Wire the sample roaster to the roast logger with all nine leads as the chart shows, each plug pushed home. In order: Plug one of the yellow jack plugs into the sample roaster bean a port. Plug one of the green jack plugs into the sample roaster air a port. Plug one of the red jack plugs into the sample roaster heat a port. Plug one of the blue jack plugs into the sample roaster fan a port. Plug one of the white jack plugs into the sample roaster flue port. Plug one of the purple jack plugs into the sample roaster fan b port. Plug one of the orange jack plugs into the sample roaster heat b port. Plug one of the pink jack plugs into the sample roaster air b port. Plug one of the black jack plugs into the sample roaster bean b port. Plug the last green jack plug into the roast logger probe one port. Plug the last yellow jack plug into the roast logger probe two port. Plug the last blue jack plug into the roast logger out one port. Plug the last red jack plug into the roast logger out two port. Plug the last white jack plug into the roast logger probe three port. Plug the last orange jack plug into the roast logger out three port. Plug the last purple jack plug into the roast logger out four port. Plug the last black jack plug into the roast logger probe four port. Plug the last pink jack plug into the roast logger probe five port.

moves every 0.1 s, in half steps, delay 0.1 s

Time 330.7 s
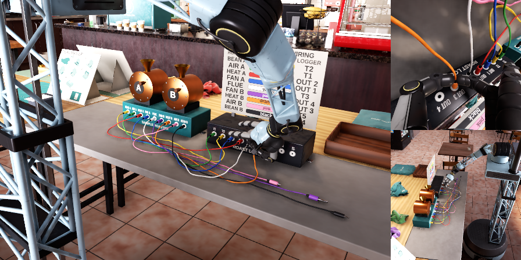C521 R563638556481571568431441543002t500485657i530610669m500510659r470610668e528512436

R515494518t500517490m500474482r500492504
Rr500492504
Ri500497502r500493504
Ri500495503
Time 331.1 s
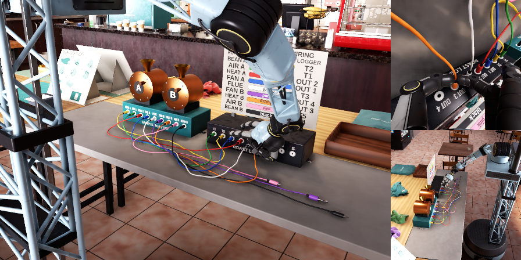C521 R564638557481571568431441543001t500486657i530608670m500510659r470600673e528512438

Rr500495503
Ri500498501
Ri500498501
R507494511t500515491i500501499m500476484r500502499
R504494505t500507496i500510493m500488492r500514493
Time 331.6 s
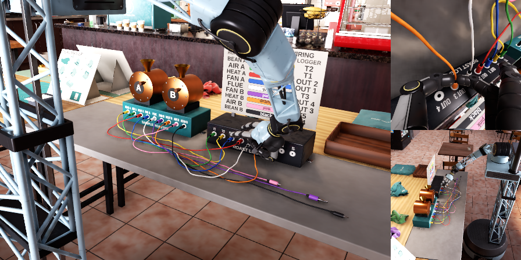C521 R564638557481571568431441543001t500486657i530603673m500510659r470595676e528512438

R502494501t500497500i500518487m500503499r500524486
Rt500493501i500519486m500509501r500522486
R502496501t500493501i500514489m500510501r500517487
R500498500t500494501m500508501r500507494
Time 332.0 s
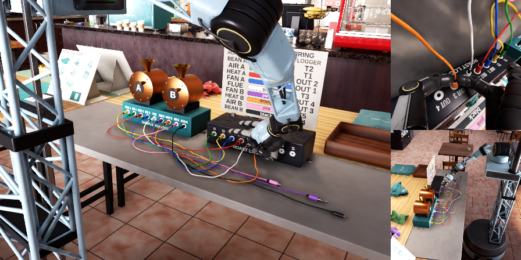C521 R564637557481571568431441543007t500483657i530618663m500512659r470616664e528511437

R500494493m500503500r500505496
R502488485t500499500
R502476469t500501500
R498466452m500499500
